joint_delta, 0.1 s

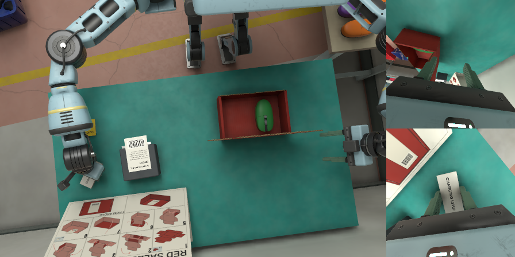R joints 137 59 -111 63 -92 67 -143, 651 -570 816, 30 -18 -94, -51 -86 0, 44. L joints 140 34 -96 56 -50 88 -68, 656 212 963, -3 -55 -83, 100 -4 -1, 64. Torso joints 274. Base. Camera 603 -208 1869, -6 2 -100, 13 99 1

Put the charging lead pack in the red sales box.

R517500507500500522495497 L500501500501500500500500
